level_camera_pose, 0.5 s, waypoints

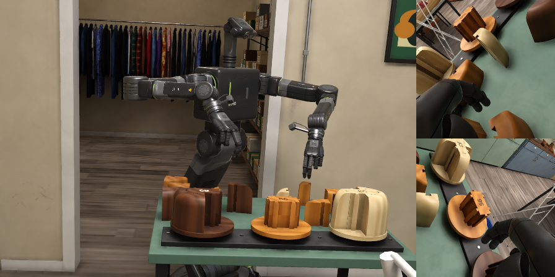R 85 361 1591, 0 100 0, 68 0 -74, 70, tips 15 4 125, 24 89 126, 7 89 125, -9 40 66, -22 39 60. L 433 489 1820, 0 100 1, 27 -1 96, 66, tips 15 -6 124, 24 -87 126, 6 -87 125, -10 -40 66, -22 -39 60. Base. Camera 623, 1 20 98, 100 -5 0
R521590648500600500568500426070t500500500i500500500m500500500r500500500l500500500 L608622705500600501527499596066t500500500i500500500m500500500r500500500l500500500 B500500500

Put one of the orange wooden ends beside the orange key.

R521590648500600500567500426069m500501501r500499499 L607626704500600500528500596066
